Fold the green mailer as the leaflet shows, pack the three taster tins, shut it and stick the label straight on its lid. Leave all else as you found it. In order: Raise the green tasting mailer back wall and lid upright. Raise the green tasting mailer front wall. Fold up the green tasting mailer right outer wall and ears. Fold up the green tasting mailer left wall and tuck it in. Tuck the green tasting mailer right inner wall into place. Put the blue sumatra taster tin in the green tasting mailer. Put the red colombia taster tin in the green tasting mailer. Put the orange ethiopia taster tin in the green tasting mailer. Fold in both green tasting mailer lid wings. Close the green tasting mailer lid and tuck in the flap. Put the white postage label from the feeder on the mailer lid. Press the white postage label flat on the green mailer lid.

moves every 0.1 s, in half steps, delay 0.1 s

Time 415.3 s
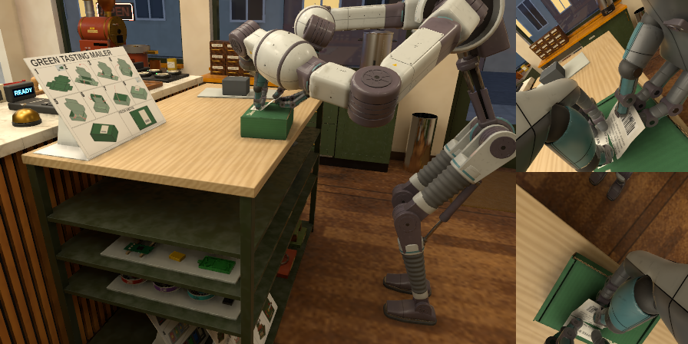C523 R518570581418555515553583483000t521549654i530565655m505568654e560508683 L500573582500600502483502402024t522464653i530419655m506420655e569548481

Rt500499500i500501500m500501500
Ri500501500m500501500
Rt500495500i500506500m500505500
Rt500492500i500512500m500509500 Lt498504502
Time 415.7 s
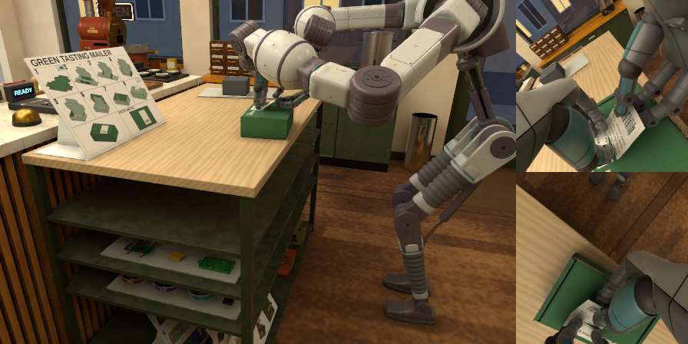C523 R518570581418555515553583483000t521547654i530567655m505569655e560508683 L500573582500600502483502402024t522464653i530419655m506420655e569548481

Ri500515500
Ri500510498m500506499
Ri500502499m501503499
Ri500496500
